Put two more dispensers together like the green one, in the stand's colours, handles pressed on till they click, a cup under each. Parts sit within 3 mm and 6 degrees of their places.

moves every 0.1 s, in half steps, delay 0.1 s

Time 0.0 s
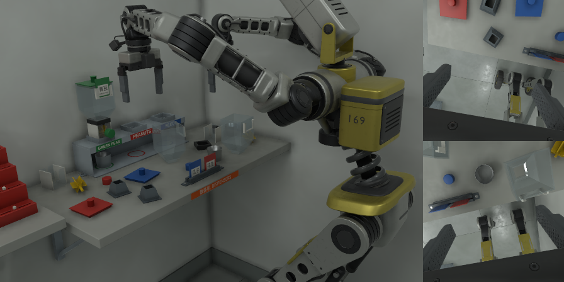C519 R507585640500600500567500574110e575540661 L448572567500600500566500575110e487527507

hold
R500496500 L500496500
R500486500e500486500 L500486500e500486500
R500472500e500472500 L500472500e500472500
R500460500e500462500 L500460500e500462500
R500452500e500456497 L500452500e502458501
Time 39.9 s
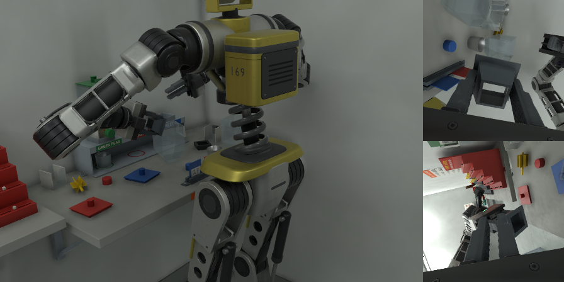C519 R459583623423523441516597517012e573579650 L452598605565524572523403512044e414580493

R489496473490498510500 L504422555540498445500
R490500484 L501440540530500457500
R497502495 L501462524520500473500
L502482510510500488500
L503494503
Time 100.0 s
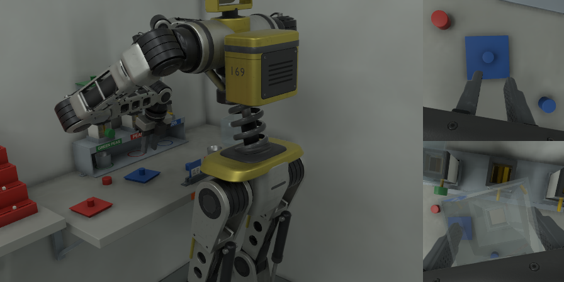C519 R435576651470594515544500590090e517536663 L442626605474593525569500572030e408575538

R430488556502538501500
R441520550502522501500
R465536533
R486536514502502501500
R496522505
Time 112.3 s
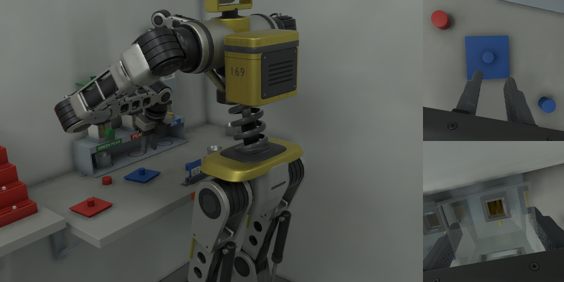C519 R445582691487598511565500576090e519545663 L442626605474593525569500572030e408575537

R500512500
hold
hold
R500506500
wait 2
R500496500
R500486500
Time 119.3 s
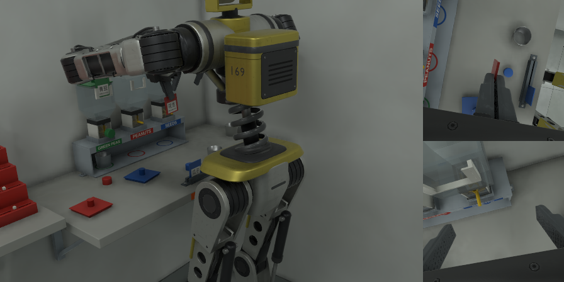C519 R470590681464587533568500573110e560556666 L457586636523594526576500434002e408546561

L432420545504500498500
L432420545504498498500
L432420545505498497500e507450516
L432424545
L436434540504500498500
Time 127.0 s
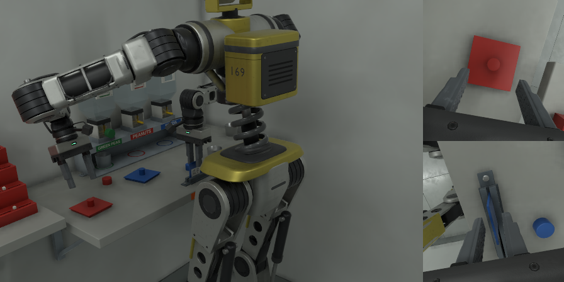C519 R480638599499600500424500565025e529578653 L401632555528594480441500419064e399557500

hold
hold
hold
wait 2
R500484500
R499464502
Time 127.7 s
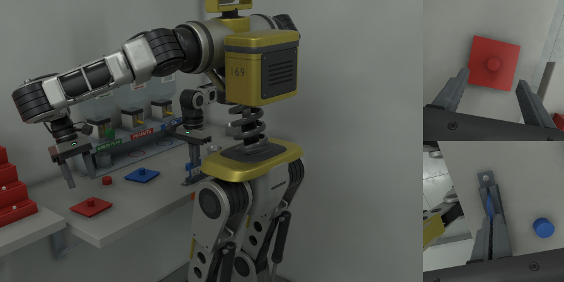C519 R480638599500600500424500565002e529578653 L401632555528594480441500419064e399557500

R498442509
R495426519e492462522
R488418542497500500500e503448531
R482416563496500502500
R479416573
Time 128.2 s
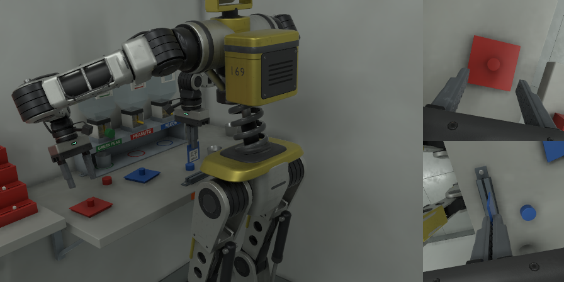C519 R478619606499600499424500565002e530567660 L401632555528594480441500419064e399557500

R479418576499500502500
R479418576497500503500
R479416573497500503500
R479418576497500503500
R478420577496500502500
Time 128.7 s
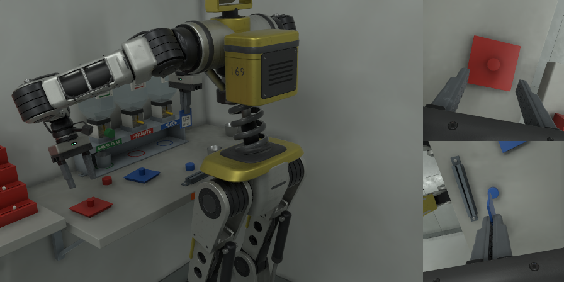C519 R472596627496600496424500565002e536552666 L401632555528594480441500419064e399557500

R476422579496500502500
R475426581497500503500
R476430586497502503500e502448507
R476434589497502503500e501444506
R473440592497500503500e493454502
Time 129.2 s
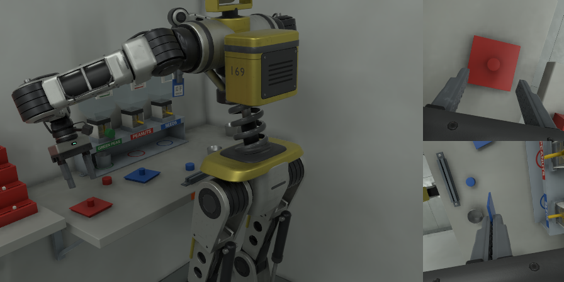C519 R466575650494599492424501566002e537539668 L401631555528594480441500419064e399557500

R472444594497500503500e481460498 Le498496499
R472444594497500503500e474452494
R473446592499500504500e471450491
R474456588499500504500
R477472575497500503500
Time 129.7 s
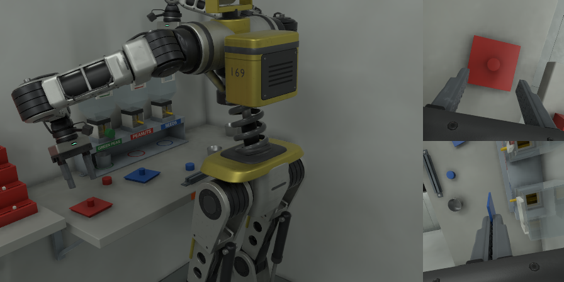C519 R458559675491599489424500565002e529527667 L401631555528594480441500419064e399556500

R485502547 L500502500500502500500
R492522519
R498522506
hold
hold
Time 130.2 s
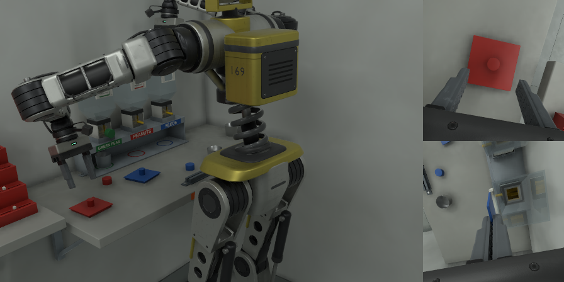C519 R455560684490599488424500565002e525528665 L401632555527594480440500420064e399556500

hold
R498502499
R500508500
R500510500502500501500
R499510502
R499512502
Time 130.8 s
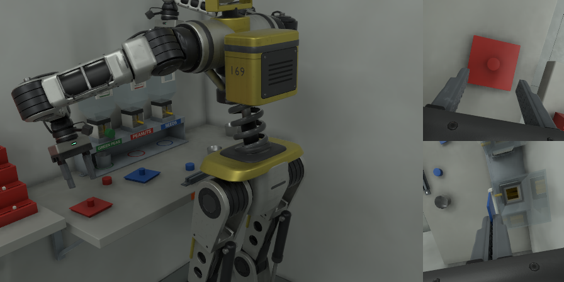C519 R455562684489599488424499565002e526529666 L401632555527594480440500420064e399556500

R499512502
R500510503
R503508505
R503510503501500498500
R500510500504500495500
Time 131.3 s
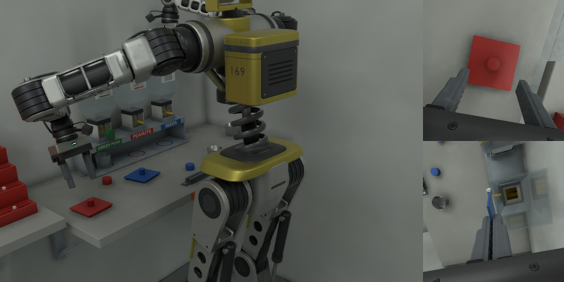C519 R456564685489599488424499565002e526530666 L401632555527594480440500420064e399556500

R497510497507500495500
R497508497508500494500
R497508497508500494500
R495508496508500494500
R495508496508500494500
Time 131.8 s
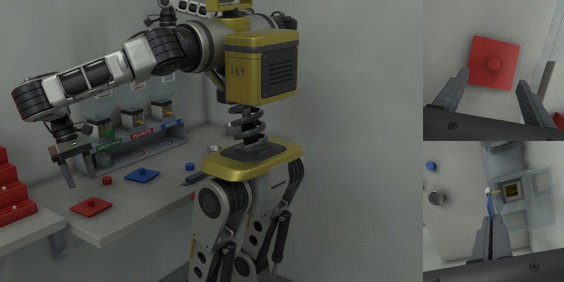C519 R455567684495600495424499565002e524530665 L401632555527594480440500420064e399556500

R497508497508500494500
R497508497507500495500
R497510497
R500512497501500498500
R501512498
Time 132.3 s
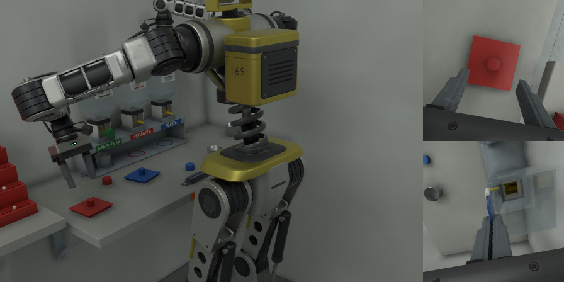C519 R454570683499600500424499565002e522531665 L401632555527594480440500420064e399556500

R500512500
R500512500
R500508500
hold
hold
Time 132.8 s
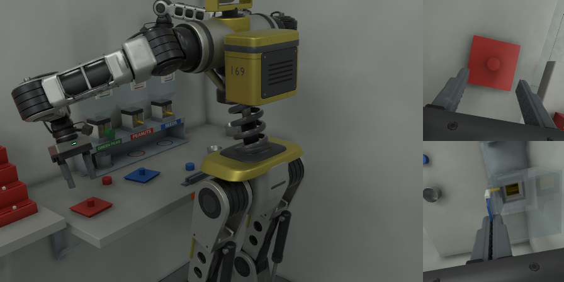C519 R454572683499600500424499565002e523532665 L401632555527594480440500420064e399556500

R500500500500500500517 L505516497500498500481
R500498500 L510534490
R500484500 L516552487
R501468496499504502500 L519560487
R510464472493520505500 L515552489
